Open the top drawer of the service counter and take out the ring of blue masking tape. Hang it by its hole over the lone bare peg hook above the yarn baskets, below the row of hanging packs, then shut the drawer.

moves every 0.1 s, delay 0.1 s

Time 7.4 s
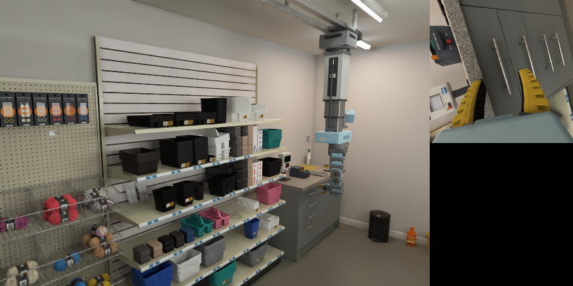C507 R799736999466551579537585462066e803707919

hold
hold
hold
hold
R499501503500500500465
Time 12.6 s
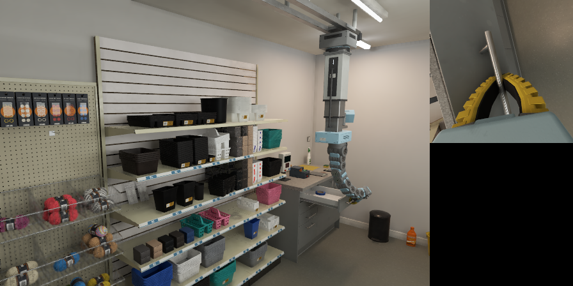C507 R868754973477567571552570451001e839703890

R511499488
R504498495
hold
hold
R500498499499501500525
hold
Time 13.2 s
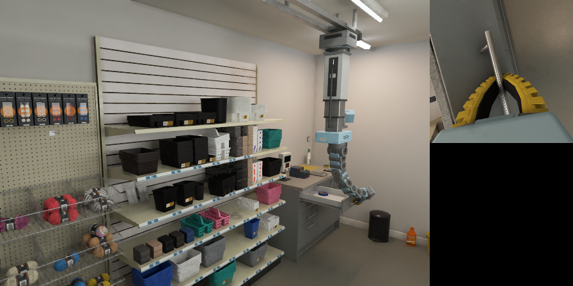C507 R872754969477568570553569450000e842702887

hold
hold
R499495497
R503486487
R506476479500502502500e506490478
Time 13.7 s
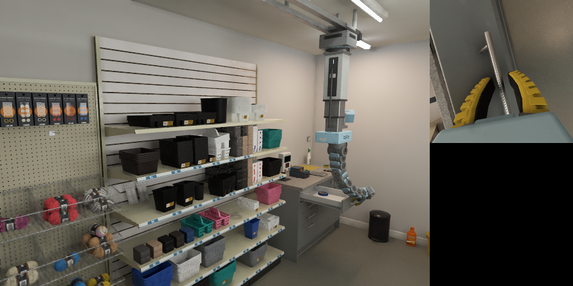C507 R872753967478568570552569449032e842701886

R507467477498505506500
R503464481496508511500
R499464488495510513500
R495467498495511514500
R490470507495512514500
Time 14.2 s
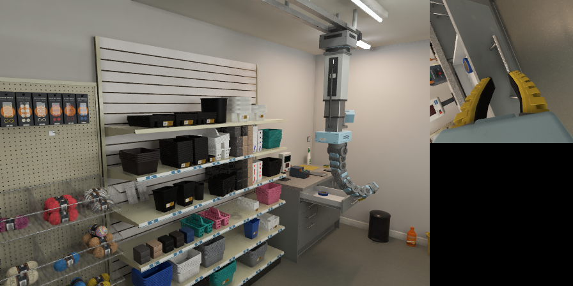C507 R875735957478569569537571440032e845694875

R487473516495512514500
R483478522495512515500
R481481529495512514508
R479485533495512514500
R477488537495512514500
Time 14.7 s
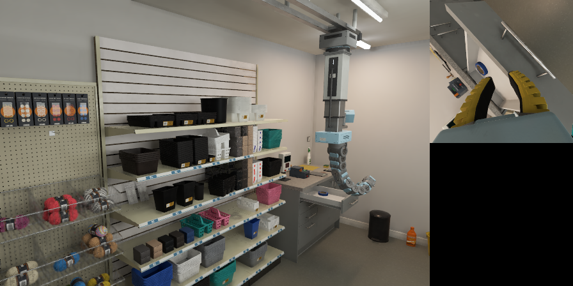C507 R867721966476571567502569428032e846690881

R476490540495512513500e496497531
R475492542495512512500
R474495543495512513500
R473498545495513513500
R473500546495513512500
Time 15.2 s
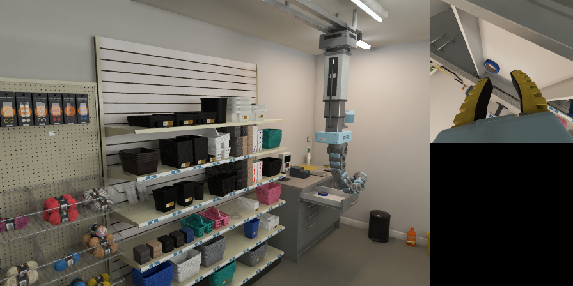C507 R853717988473571565469557424041e842689900

R473503545495513512500
R472505545495513513500e485499538
R473507544495513512500
R475508543495513512500
R475509542495513512500
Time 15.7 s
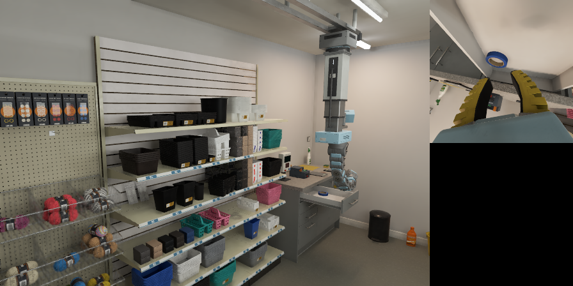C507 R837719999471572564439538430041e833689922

R477512540494513512500
R477514537495514512500
R479514535495514512500
R480515532495513512500
R483517530495514511500
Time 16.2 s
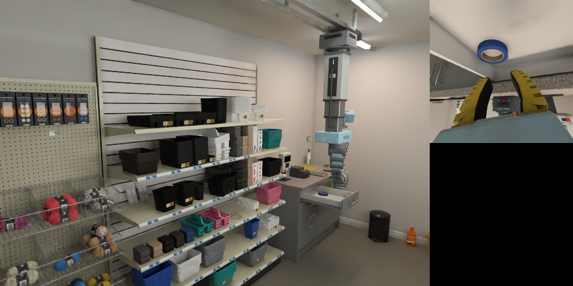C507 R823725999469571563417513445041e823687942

R487514520496511508500
R495506508498505504500
hold
hold
hold
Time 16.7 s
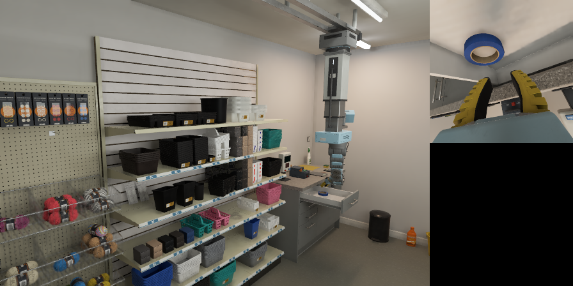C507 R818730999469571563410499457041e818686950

R500501500
hold
hold
hold
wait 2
R493516511501505500500
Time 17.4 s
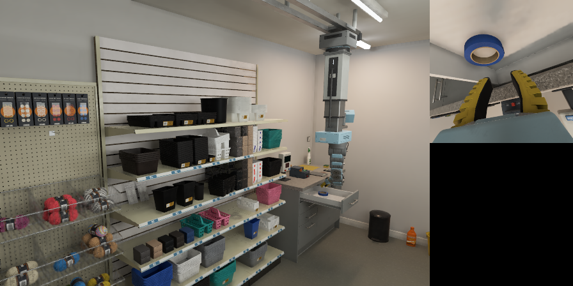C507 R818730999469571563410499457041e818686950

R485532522501511500500
R481537522501512500500
R487533517501511499500
R494529510501507498500
R497525506501504499500
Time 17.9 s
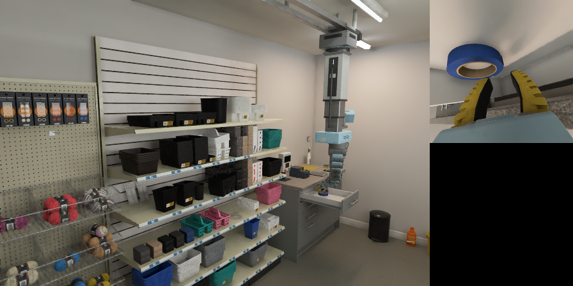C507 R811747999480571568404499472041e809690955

R500522504
R499520503
R500512502
hold
hold
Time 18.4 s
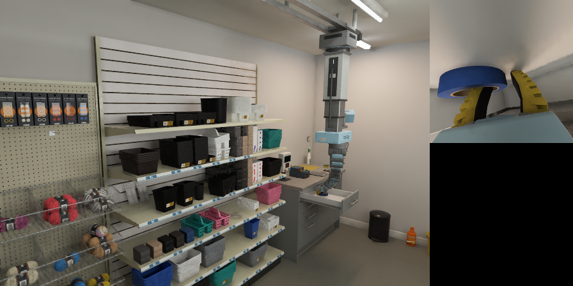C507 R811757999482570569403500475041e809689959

hold
hold
hold
R500500500500500500460
hold
hold
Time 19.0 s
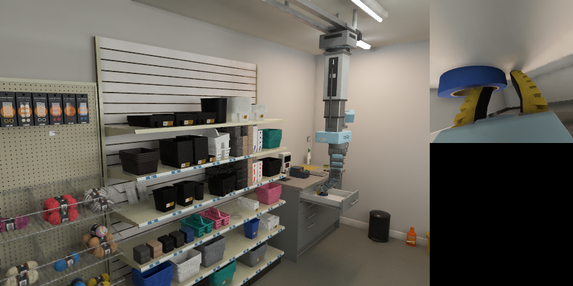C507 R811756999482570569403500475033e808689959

hold
hold
hold
R500495500500499499500
R500484499
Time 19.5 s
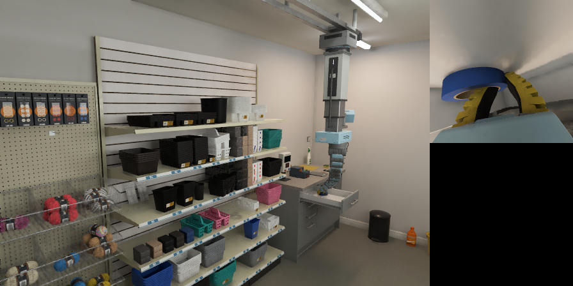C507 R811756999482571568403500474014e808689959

R501474495501495499500
R502471485503489498500
R502471474505484496500
R499474465506482495500e515511464
R496479457506482495500
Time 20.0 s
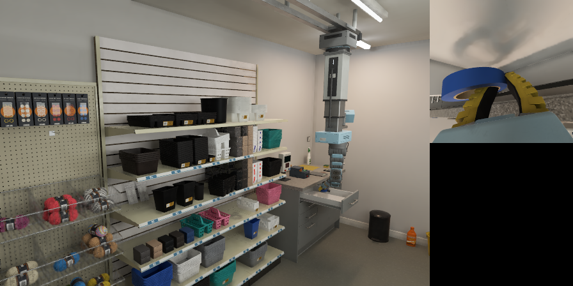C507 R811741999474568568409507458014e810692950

R495482452506483495500
R495485449506484495500
R494489447506484494500
R494490447506485494500
R493491448507486494500
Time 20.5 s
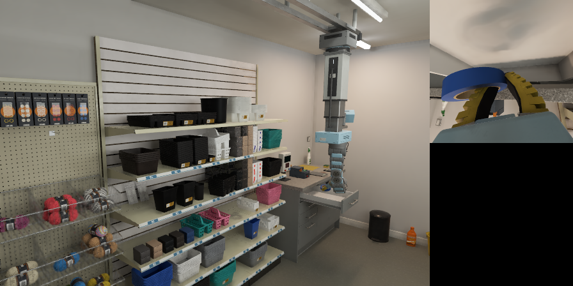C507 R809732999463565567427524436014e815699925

R492492447507486494500e502508452
R492492447507487493500e502506452
R492493447507487492500e499504452
R491492447508487492500e498502452
R491492447508487492500e499498450
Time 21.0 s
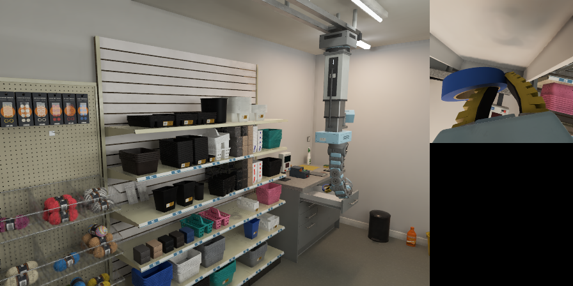C507 R805728990457562566448543426014e815703898

R490490448508487491500e496496451
R490489450509487490500e491496454
R490488451509487490500e487496456
R492490463507490493500e489496468
R496495484503495497500
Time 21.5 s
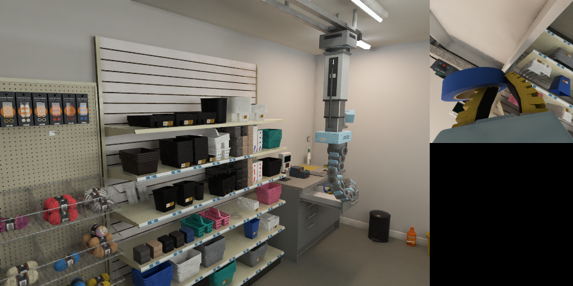C507 R800722962454560565475562426014e811701871

R499499498
R500499501501499500500
hold
hold
B499500501
B495500504
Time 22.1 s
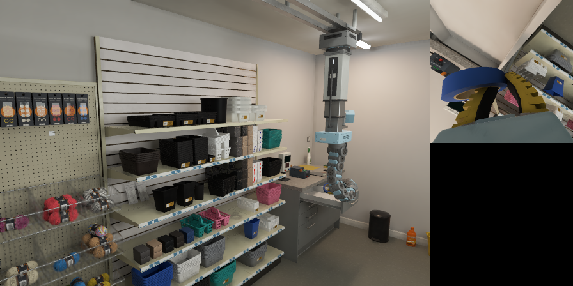C507 R799721960452559565479564426014e809701868

B490500507
B484500511
B479500515
B473501519
B468501522
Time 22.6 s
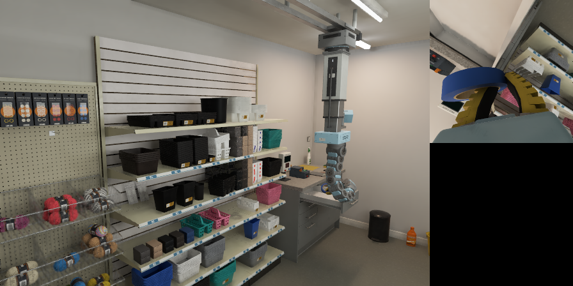C507 R791721956450559563481564425014e804701865

B464502526
B459503529
B454504532
B450506535
B446507537
